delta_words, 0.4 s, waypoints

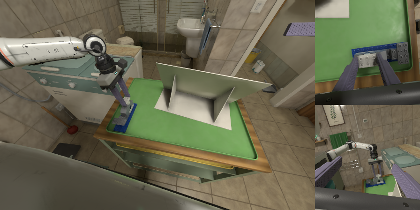R 294 50 223, -97 7 23, 24 34 91, 128. L -165 395 369, 18 98 -4, -19 0 -98, 47. Base. Head 15 50. Camera 497, 0 77 64, 100 0 0

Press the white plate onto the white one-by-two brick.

R right 0 tipaway 0 L down 1 open 15 B500500500
